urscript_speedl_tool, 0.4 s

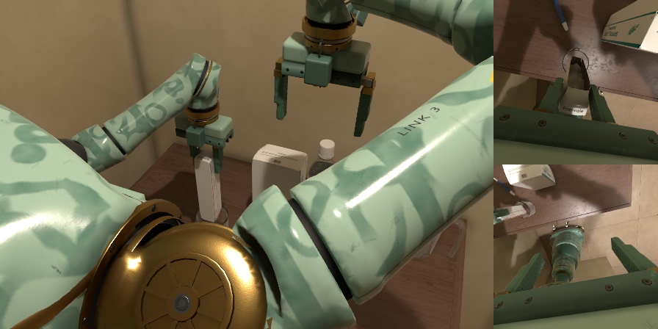R 104 356 553, 0 100 0, 91 0 -41, 110. L -96 587 737, 0 100 1, 91 0 -41, 41. Camera 835, -1 63 78, 100 2 0

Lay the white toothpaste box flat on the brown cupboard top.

speedl(in_tool([0.000, 0.000, 0.000, 0.00, 0.00, 0.00]), a=5) # right
rq_move(0) # right
speedl(in_tool([0.001, -0.001, -0.040, 0.00, 0.00, 0.00]), a=5) # left
rq_move(182) # left
